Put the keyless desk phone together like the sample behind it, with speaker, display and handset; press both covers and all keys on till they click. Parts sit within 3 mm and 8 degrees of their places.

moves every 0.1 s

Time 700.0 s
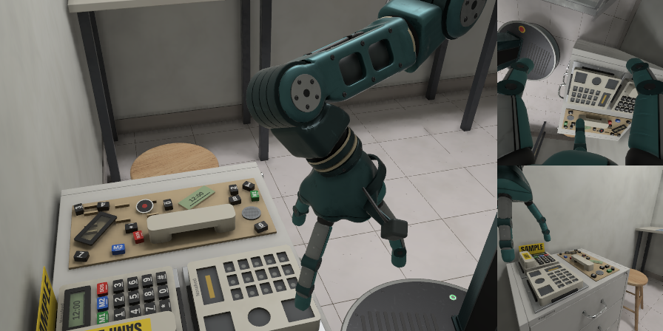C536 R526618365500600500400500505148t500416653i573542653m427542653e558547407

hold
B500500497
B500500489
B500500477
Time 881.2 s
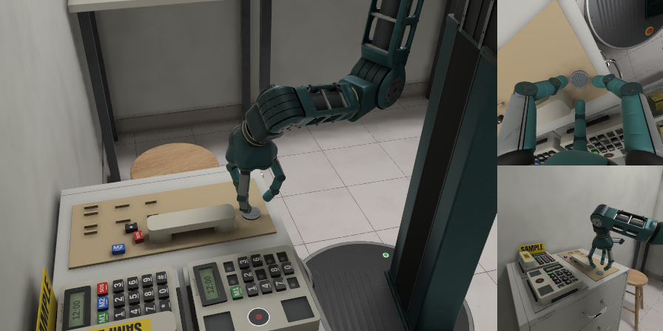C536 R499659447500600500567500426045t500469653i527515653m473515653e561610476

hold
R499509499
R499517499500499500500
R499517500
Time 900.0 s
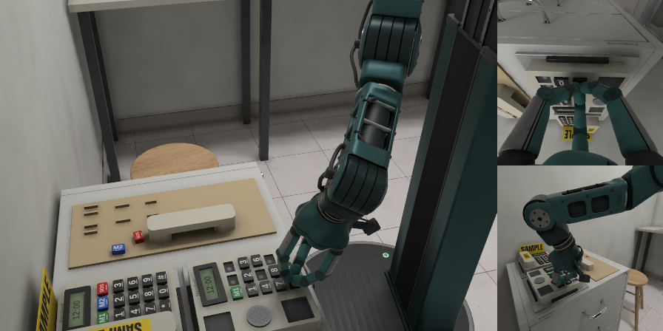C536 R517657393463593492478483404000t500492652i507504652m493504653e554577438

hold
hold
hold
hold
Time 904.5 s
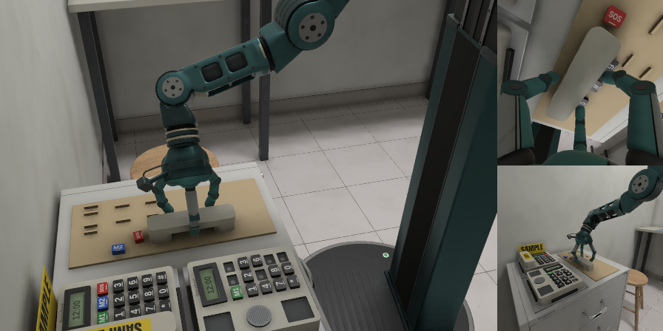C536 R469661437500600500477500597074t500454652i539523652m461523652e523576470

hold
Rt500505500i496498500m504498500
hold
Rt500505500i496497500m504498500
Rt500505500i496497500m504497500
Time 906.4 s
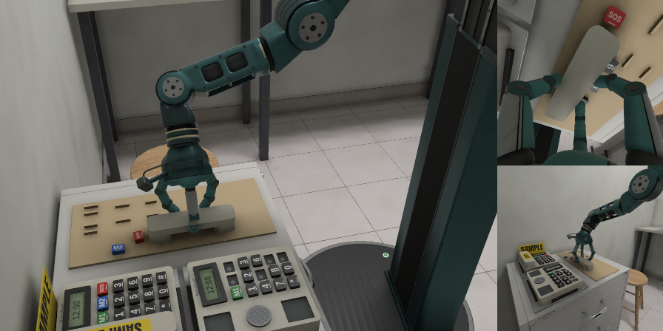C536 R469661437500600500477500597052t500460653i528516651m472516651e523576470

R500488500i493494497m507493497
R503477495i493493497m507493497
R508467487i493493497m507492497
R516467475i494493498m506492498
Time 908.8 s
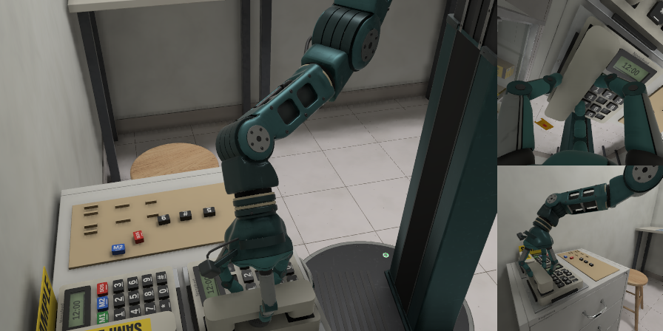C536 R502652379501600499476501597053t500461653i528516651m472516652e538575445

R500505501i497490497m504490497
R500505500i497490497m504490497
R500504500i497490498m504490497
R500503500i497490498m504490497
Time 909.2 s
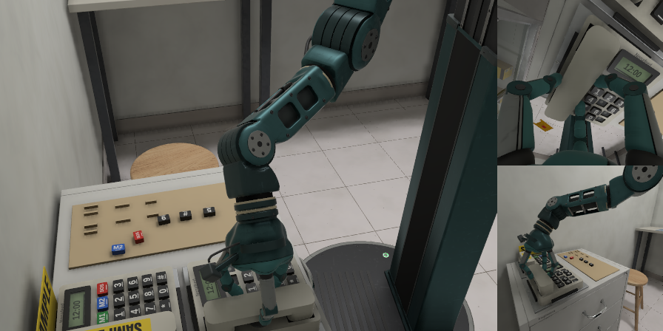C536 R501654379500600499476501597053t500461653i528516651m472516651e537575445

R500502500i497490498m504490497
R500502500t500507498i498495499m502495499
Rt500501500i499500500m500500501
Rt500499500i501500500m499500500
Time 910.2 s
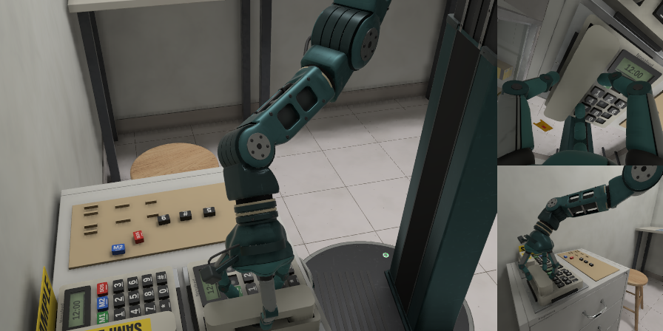C536 R502655379500600499476501597068t500455653i535520652m465520652e537575444

Rt500502500
hold
hold
hold
R500491500t500506500i495497500m505497500
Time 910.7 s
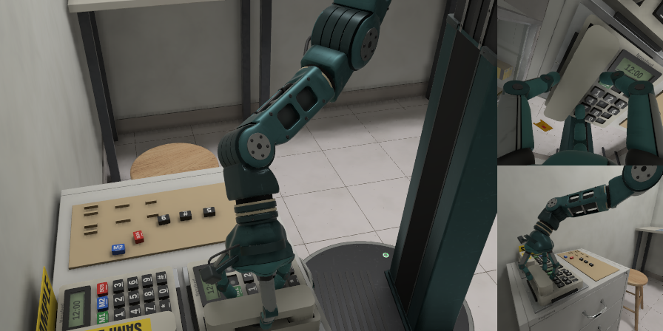C536 R502654379500600499476501597069t500457653i537521652m463521652e537575444

R499482502500498500500t500511500i490494500m510494500
R495480509500490501500t500513500i490494500m510494500
R491483517500481503500t500513500i490494500m510494500
R486490523500473504500t500512500i490494500m511494500
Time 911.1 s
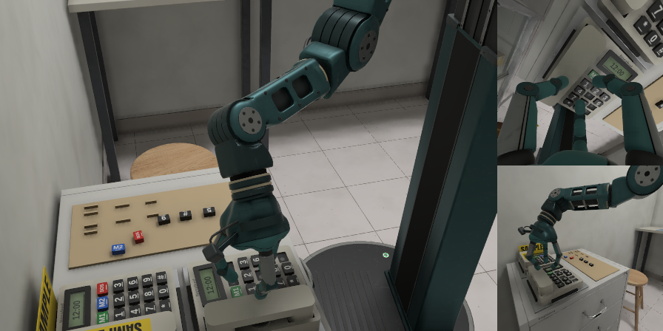C536 R499647383498600499461500592044t500471653i527515653m474515653e538577448

R484497527501469504500t500506498i493496498m507496498
R483500527501468504500t500519492i477487488m523487488
R484500527501468504500t500502500i497498500m502499500
R484500527502468505500t500507497i491495496m510495496
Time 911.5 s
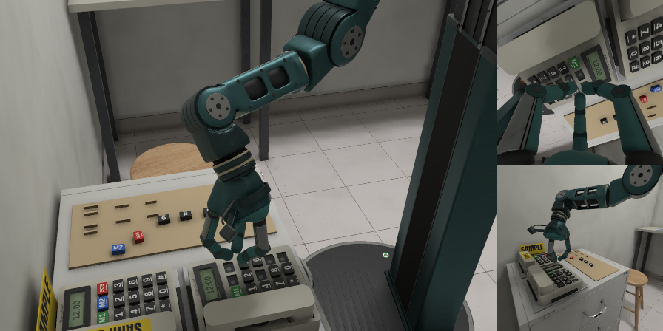C536 R492646396491600497419495559012t500484650i512507649m488507649e532575450

R484500527503468505500t500493504i508505506m492505506
R484500527504469505500m494504504
R483500526504469506500i507504504
R482500526504468507500
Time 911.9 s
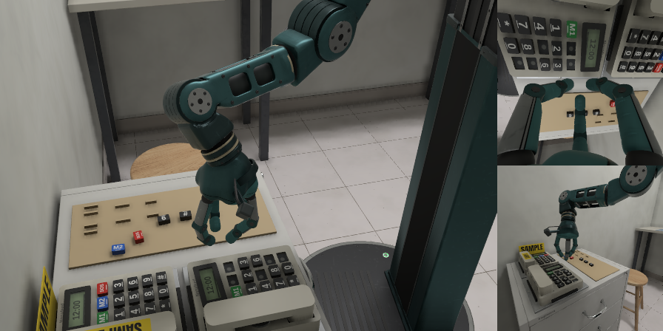C536 R485646407485599496403486521023t500480652i517510652m483510652e528574452

R481500525504468507500
R478499523504469509500
R476499521504470510500
R478499521505470510500
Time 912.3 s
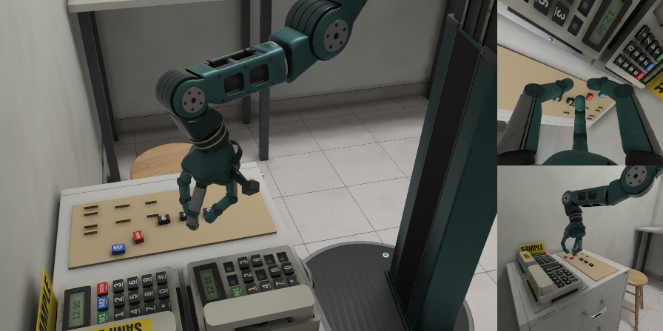C536 R474646419474596492409473468025t500479653i518510653m482510653e527574454

R482499523506470509500
R486500526508470507500
R489501529511470505500
R491504532512470504500
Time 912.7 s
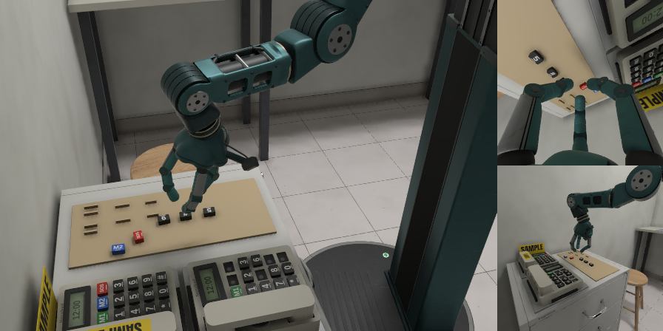C536 R468646431469595491437473427025t500479653i518510653m482510653e530577457

R492509533512470504500
R490518528510473504500
R490527522508477504500
R493526513505485504500
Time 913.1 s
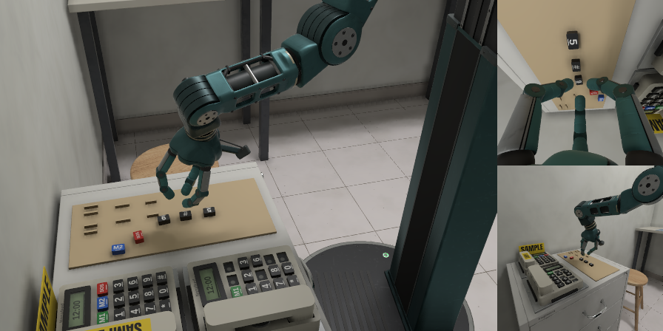C536 R465655443468594492470482406025t500479653i518510653m482510653e533580462

R498520504502494502500
R500511500501499501500
hold
R500500500
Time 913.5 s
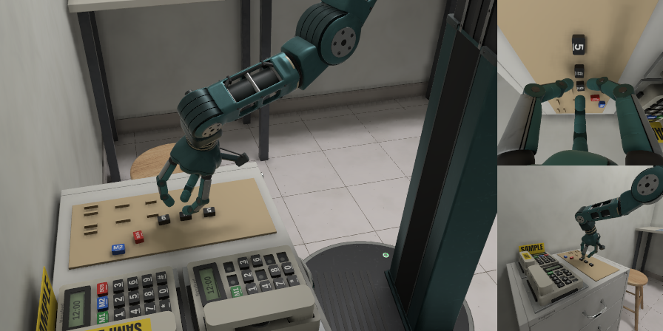C536 R464659443466594492473483405025t500479653i518510653m482510653e533580462

hold
R500501500
R500508500
R500516500
R499516500
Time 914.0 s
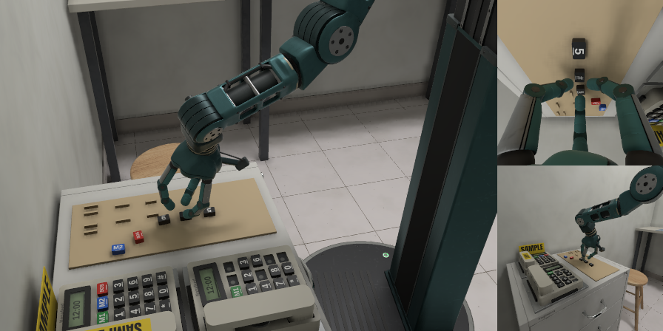C536 R464661443467594493473483405025t500479653i518510653m482510653e531579461

R499512500500499500500
R500507501
hold
hold
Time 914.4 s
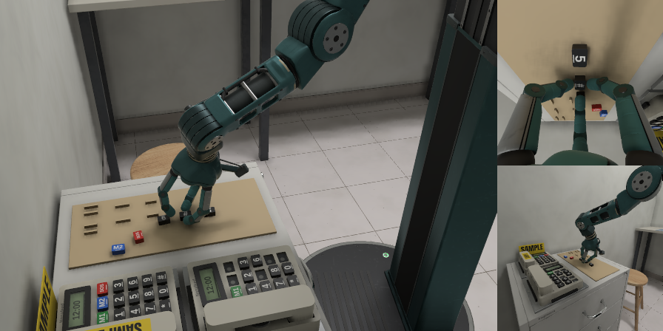C536 R464666443467594492474483405025t500479652i518511653m482510653e529577460

Rt500503500i497498500m503498500
Rt500505500i495497500m505497500
Rt500505500
Rt500501499i498499499m502499499
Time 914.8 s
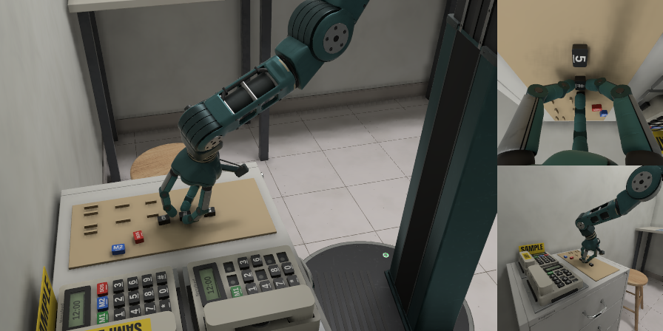C536 R464666443467594492474483405019t500482653i516509653m485508653e529577460

Rt500504498i494497497m504497497
Rt500505497i492496495m506497496
Rt500504498i495497497m503498498
Ri496498498m500500501
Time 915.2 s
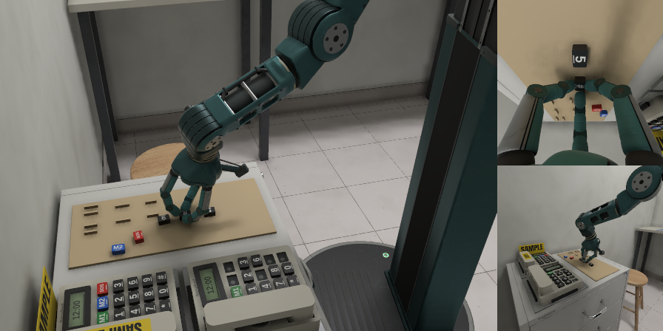C536 R464666444467594492474483405013t500483652i515508652m491505649e529577460

Rm499501501
Rt500503499
hold
R500499500
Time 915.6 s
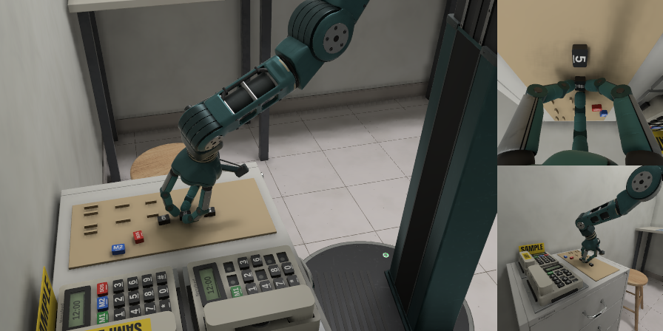C536 R464666443467594492474483405014t500483652i515509652m490506651e529577460

R500492500
R502484499500502500500
R509473494499508498500
R517467488499515496500
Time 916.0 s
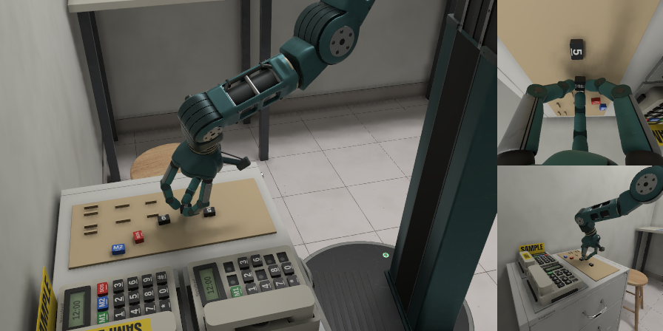C536 R466659442467594494468483407014t500483652i515509652m490506650e533579461

R523474478497523497500
R526486470496529498500t500504498i496497498m501500499
R523494465494531499500t500505498i495497498m501499499
R521499464492530500500i494496498m502499499
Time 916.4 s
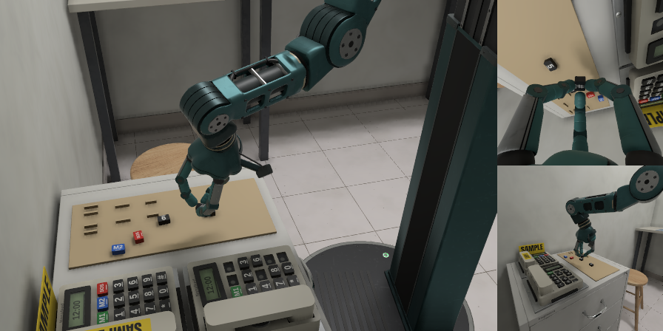C536 R475651430468595500435479428014t500483652i515509652m490505650e534578456

R524501467493531500500t500506498i493496497m502499499
R528502472495532498500
R532501477497532496500
R536501480500531495500t500505498
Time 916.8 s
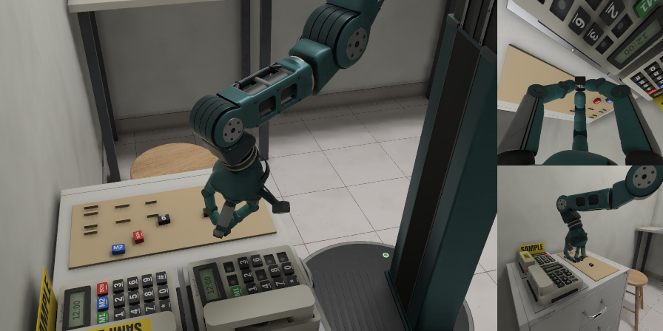C536 R487652418472596508409476468012t500483652i515509652m492505649e535577451

R541501484504531494500
R544500487506531494500
R543501489507529495500
R538504491508525497500
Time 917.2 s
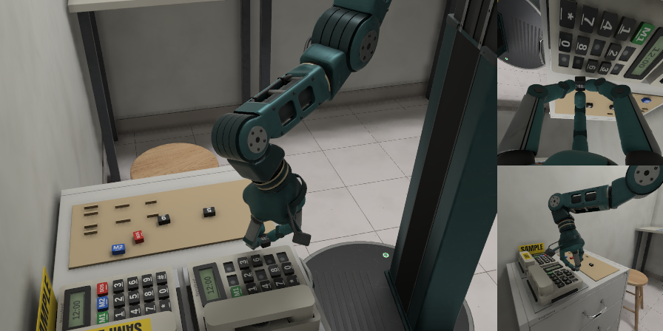C536 R506652411487596526402484510012t500483652i515509652m492505649e538576447

R523509494505516499500
R508513497502507500500t500504498i494496497m499500501
R501510499i495497497m499501501
Rt500503498i496497498m498501501
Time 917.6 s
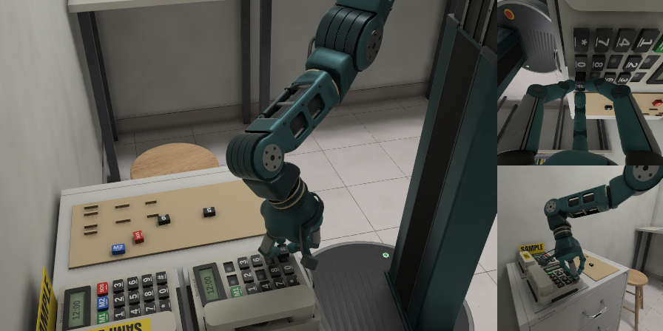C536 R513656410492594533404484524013t500483652i515509652m492505650e538575443

Rt500503499
hold
hold
R500502500
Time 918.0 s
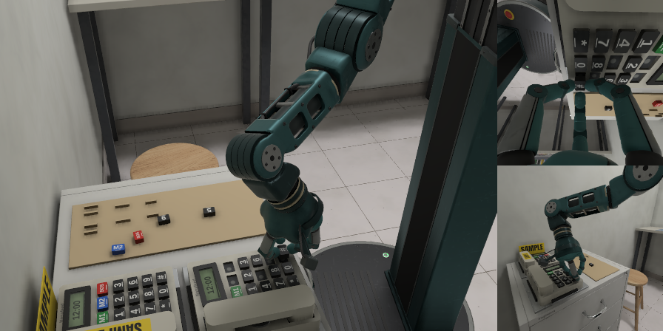C536 R513656410492594532404484524014t500483652i515509652m490506650e538575443

R499504500499501500500
R499503499
R500502500t500503499i497498499
R500501500t500501500i499499500
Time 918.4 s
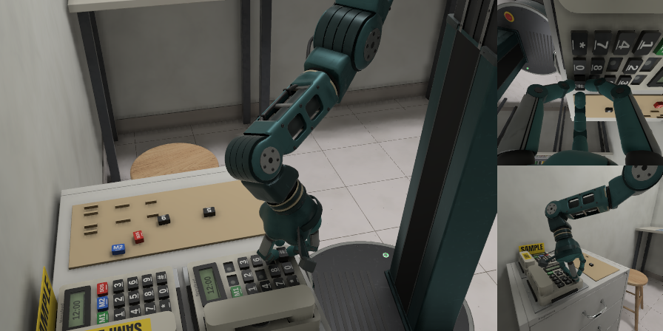C536 R512658410493595532405484525014t500483652i515509652m490506650e538574443

Rt500499500i501500500
Rt500498500m499501500
Ri502501499m498501500
Rt500498499m497502500
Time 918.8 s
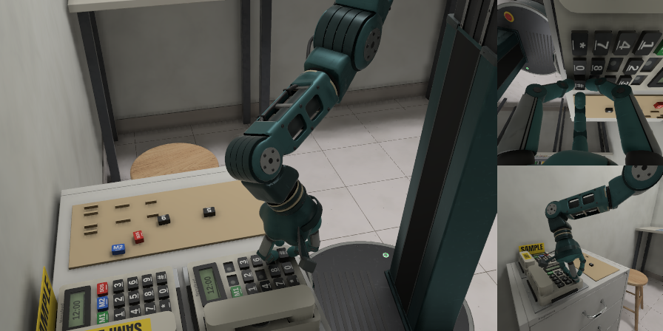C536 R512658410493595532405484525017t500481653i516509652m489506650e538574443

Rt500498500i502501500
Rt500499500m496502501
Rm496502501
Rm496502502
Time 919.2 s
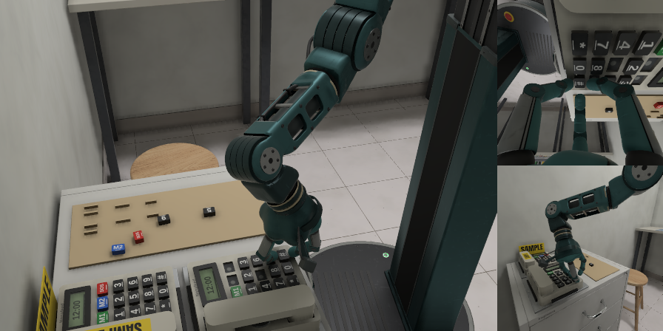C536 R512658410493595532405484525022t500479652i518510652m485508651e538574443

Rm497502502
hold
hold
R500496500
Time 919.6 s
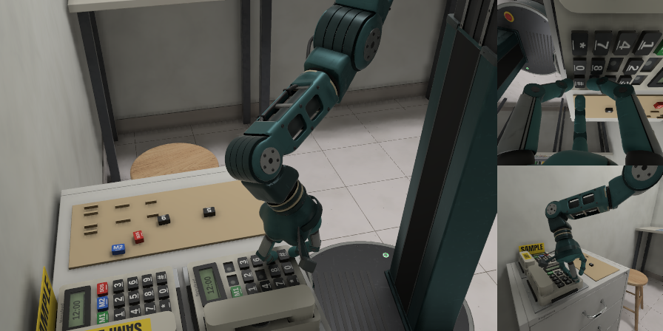C536 R512658410493595532405484525024t500479652i518510652m483510653e538574443

R500492500499500499500t500503500i498499500m502499500
R500494499494500498500t500505500i496498500m504497500
R501498499489500497500t500505500
R501500500487500497500t500505500i496498500m505497500
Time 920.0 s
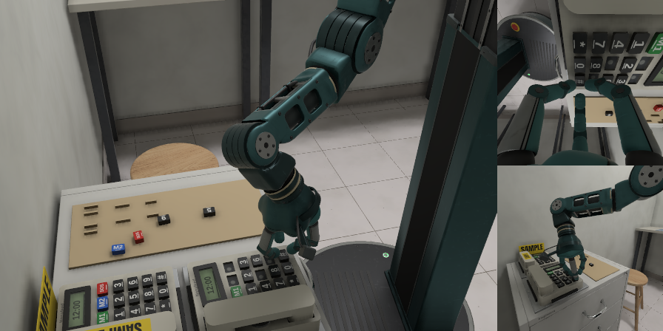C536 R513656409495598521404490527016t500484652i515509652m486508653e540578448

R500501499486500497500t500505500i496498500m505497500
R500501499486500497500t500505500i496498500m505497500
R500501499487500497500t500505500i496497500m505497500
R500501499492500498500t500505500i495497500m505497500
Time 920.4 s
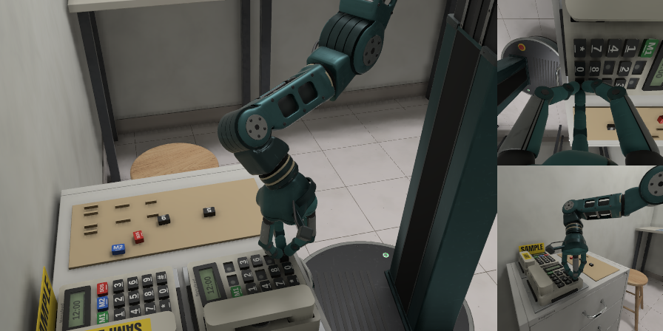C536 R513656408499600502404499528005t500490653i511506653m491505653e542582456

Rt500505500i495497500m505497500
R500503500t500505500i495497500
R500505500t500503498i497498498m505497497
R500505500t500506497i494496496m508496495
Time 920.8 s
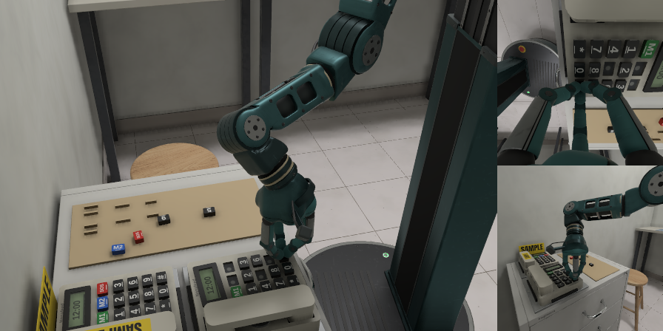C536 R513657408500600500404500528000t500492653i508504653m493504654e542582456

R500506500t500508496i492495495m509495495
R500507499i491495495m510494494
R500507499m510494495
R500507499
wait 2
